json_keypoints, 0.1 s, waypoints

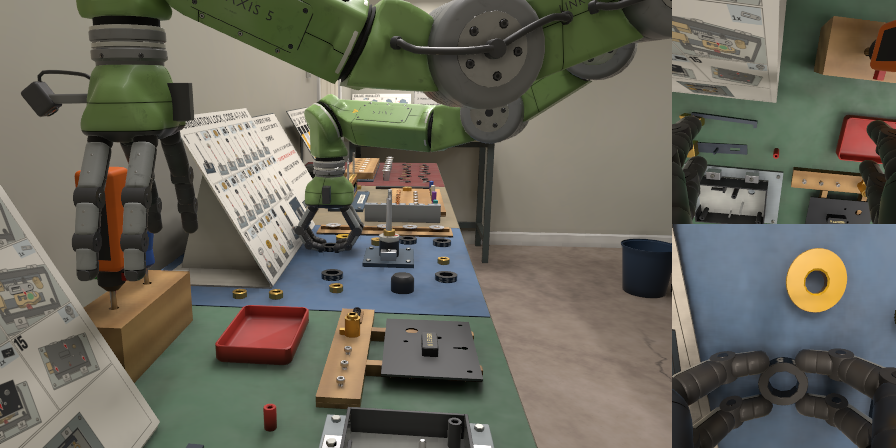R 557 -139 -2, 0 0 -100, -88 -47 0, 17, tips 18 -17 130, 18 16 131, -18 16 131, -18 -17 131. L 344 436 178, 0 0 -100, 54 -84 0, 126, tips 18 74 147, 18 -74 147, -18 -74 147, -18 74 147. Base. Camera -80 744 306, 56 -80 -23, -82 -58 -1
{"right": {"points": [557.6, -139.1, 117.7, 573.7, -130.4, -2.4, 540.7, -148.1, -2.2], "thumb": [18.4, -17.4, 130.2], "index": [18.4, 16.0, 130.7], "middle": [-18.4, 16.0, 130.7], "ring": [-18.4, -16.9, 130.7]}, "left": {"points": [344.6, 435.6, 297.6, 384.1, 374.2, 177.6, 304.7, 496.8, 177.6], "thumb": [18.4, 74.0, 146.6], "index": [18.4, -74.1, 146.5], "middle": [-18.4, -74.1, 146.5], "ring": [-18.4, 74.1, 146.5]}, "base": [0.0, 0.0, 0.000]}

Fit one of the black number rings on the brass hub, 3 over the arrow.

{"right": {"points": [556.9, -139.4, 129.9, 571.1, -131.7, 9.9, 541.9, -147.4, 10.0], "thumb": [18.4, -16.1, 128.8], "index": [18.4, 12.4, 129.1], "middle": [-18.4, 12.1, 128.3], "ring": [-18.4, -12.9, 128.7]}, "left": {"points": [344.8, 436.1, 296.9, 383.5, 373.8, 177.1, 305.3, 497.2, 176.7]}, "base": [-0.1, 0.1, -0.001]}
